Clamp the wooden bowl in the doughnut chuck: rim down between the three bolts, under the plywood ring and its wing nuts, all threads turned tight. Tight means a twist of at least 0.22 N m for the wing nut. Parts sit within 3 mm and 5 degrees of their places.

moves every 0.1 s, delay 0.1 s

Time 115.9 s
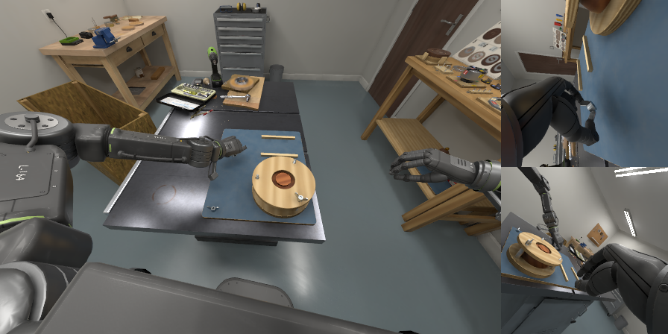C551 R593584313453582533434442548005t513531604i517548605m503549605r489549603l477551592e629554216 L485618366490574567405512473021t514485591i514439592m505463557r492465550l482466546e404554307

L500502504519514512500
L500503503517512511500
L500507502512508508500
L500511501
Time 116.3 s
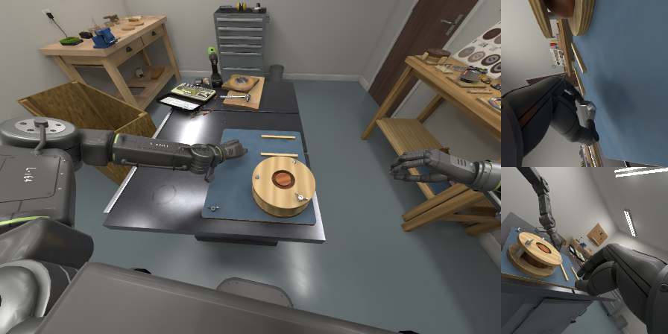C551 R593584313453582533434442548005t513531604i517548605m503549605r489549603l477551592e629554216 L485618368493557582401502490021t514485591i514439592m505463557r492465550l482466546e404557307

L499509500
L499505499
hold
hold
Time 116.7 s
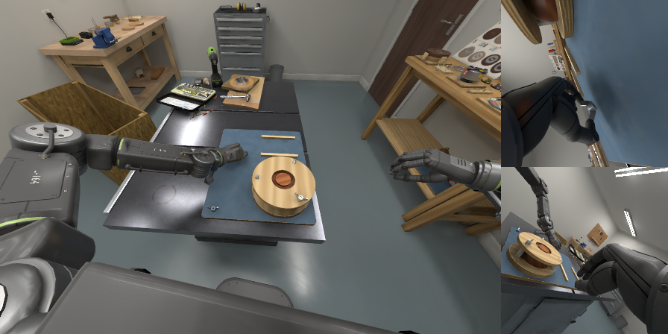C551 R593584313453582533434442548005t513531604i517548605m503549605r489549603l477551592e629554216 L485621368493554584400500492021t514485591i514439592m505463557r492465550l482466546e404559307

hold
L499502499
L499504499
L499504499
hold
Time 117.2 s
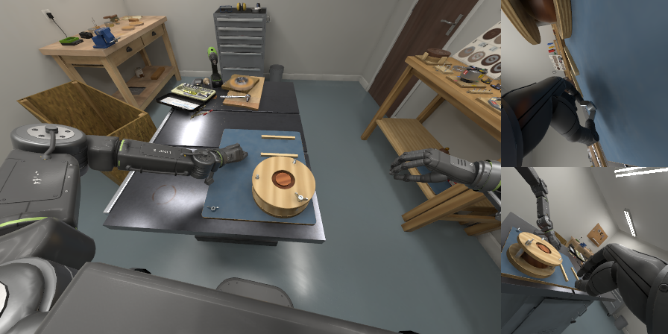C551 R593584313453582533434442548005t513531604i517548605m503549605r489549603l477551592e629554216 L485622368493554584400500492021t514485591i514439592m505463557r492465550l482466546e404559307

hold
hold
Li500502500
Lt501500500i500501500
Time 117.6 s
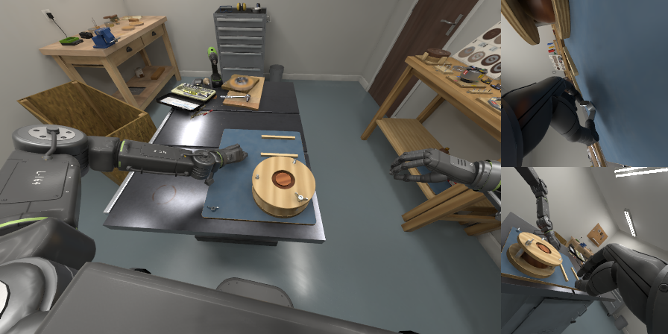C551 R593584313453582533434442548005t513531604i517548605m503549605r489549603l477551592e629554216 L485622368493554584400500492021t514485591i514439592m505463557r492465550l482466546e404560307

Lt500501500i500499500
Lt500502500i500498500
Lt500503500i500497500
Lt498503500i499496500
